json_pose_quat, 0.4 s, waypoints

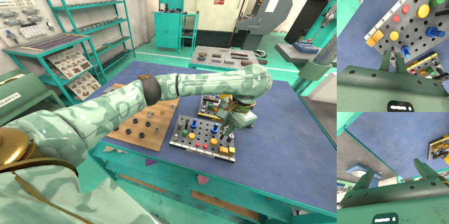R 533 -305 1059, 48 0 -87, 0 100 1, 110. L 511 10 942, -1 0 -100, 60 80 -1, 16. Base. Camera 156 44 1323, 59 38 -71, 54 -84 0
{"right": {"position": [0.533, -0.305, 1.059], "rotation": [0.250, 0.001, 0.968, 0.003], "gripper": 0.110}, "left": {"position": [0.511, 0.010, 0.942], "rotation": [0.004, -0.318, -0.948, 0.002], "gripper": 0.016}, "base": [0.000, 0.000, 0.000]}

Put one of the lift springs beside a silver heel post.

{"right": {"rotation": [0.243, 0.000, 0.970, 0.003]}, "left": {"position": [0.511, 0.011, 0.910], "rotation": [0.005, -0.317, -0.948, 0.003], "gripper": 0.000}}
